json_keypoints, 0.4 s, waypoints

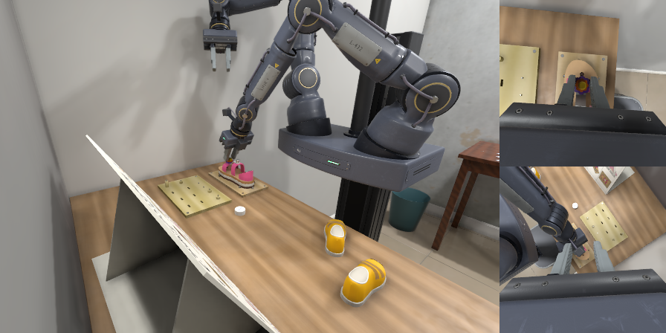R 333 -310 1184, 24 44 -87, 88 -48 0, 35. L 309 -301 869, 0 -50 -87, -100 -2 1, 23. Base. Camera 767 447 1173, -55 -75 -37, -81 59 2
{"right": {"points": [304.1, -362.4, 1287.5, 308.9, -296.6, 1183.6, 357.0, -322.6, 1183.8]}, "left": {"points": [308.7, -240.8, 972.8, 287.4, -301.1, 869.0, 330.6, -300.2, 868.6]}, "base": [0.0, 0.0, 0.000]}

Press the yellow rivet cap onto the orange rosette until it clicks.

{"right": {"points": [304.1, -362.3, 1287.4, 309.0, -296.5, 1183.4, 357.1, -322.5, 1183.6]}, "left": {"points": [309.2, -240.0, 975.9, 287.7, -300.2, 872.0, 330.9, -299.3, 871.6]}, "base": [0.0, -0.1, 0.000]}
